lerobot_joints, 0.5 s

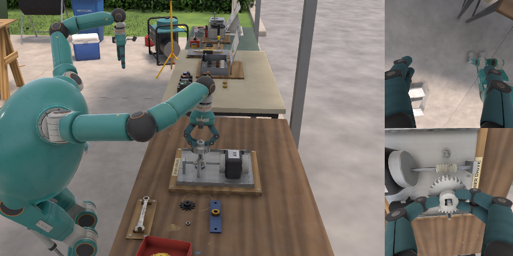R joints 119 71 -71 82 103 -102 -124, 572 -266 119, -6 1 -100, -96 28 6, 24, tips 0 -22 130, 12 18 131, -12 19 131. L joints 72 134 -33 99 -53 99 -85, 349 499 237, 0 0 -100, 0 -100 0, 126, tips 0 75 145, 12 -74 147, -12 -74 147. Torso joints 352. Base. Camera 240 -1543 829, 21 88 -44, 97 -23 0
{"right_j1.pos": 118.6, "right_j2.pos": 70.5, "right_j3.pos": -71.1, "right_j4.pos": 81.6, "right_j5.pos": 102.5, "right_j6.pos": -101.9, "right_j7.pos": -123.6, "right_grip.pos": 19, "right_thumb_x.pos": 0.0, "right_thumb_y.pos": -22.4, "right_thumb_z.pos": 129.8, "right_index_x.pos": 11.5, "right_index_y.pos": 17.5, "right_index_z.pos": 130.8, "right_middle_x.pos": -11.5, "right_middle_y.pos": 18.9, "right_middle_z.pos": 130.8, "left_j1.pos": 72.3, "left_j2.pos": 134.3, "left_j3.pos": -33.0, "left_j4.pos": 99.4, "left_j5.pos": -53.2, "left_j6.pos": 99.3, "left_j7.pos": -84.9, "left_grip.pos": 100, "left_thumb_x.pos": 0.0, "left_thumb_y.pos": 75.1, "left_thumb_z.pos": 145.4, "left_index_x.pos": 11.5, "left_index_y.pos": -74.1, "left_index_z.pos": 146.5, "left_middle_x.pos": -11.5, "left_middle_y.pos": -74.1, "left_middle_z.pos": 146.5, "t1.pos": 351.8, "forward.pos": 0.0, "left.pos": 0.0, "turn_left.pos": 0.0}

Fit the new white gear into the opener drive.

{"right_j1.pos": 118.0, "right_j2.pos": 70.8, "right_j3.pos": -72.7, "right_j4.pos": 82.6, "right_j5.pos": 102.6, "right_j6.pos": -99.9, "right_j7.pos": -123.6, "right_grip.pos": 7, "right_thumb_x.pos": 0.0, "right_thumb_y.pos": -10.4, "right_thumb_z.pos": 124.5, "right_index_x.pos": 11.5, "right_index_y.pos": 6.6, "right_index_z.pos": 124.8, "right_middle_x.pos": -11.5, "right_middle_y.pos": 7.0, "right_middle_z.pos": 124.8, "left_j1.pos": 72.3, "left_j2.pos": 134.3, "left_j3.pos": -33.0, "left_j4.pos": 99.4, "left_j5.pos": -53.2, "left_j6.pos": 99.2, "left_j7.pos": -84.8, "left_grip.pos": 100, "left_thumb_x.pos": 0.0, "left_thumb_y.pos": 75.1, "left_thumb_z.pos": 145.5, "left_index_x.pos": 11.5, "left_index_y.pos": -74.1, "left_index_z.pos": 146.5, "left_middle_x.pos": -11.5, "left_middle_y.pos": -74.1, "left_middle_z.pos": 146.5, "t1.pos": 352.1, "forward.pos": 0.0, "left.pos": 0.0, "turn_left.pos": 0.0}
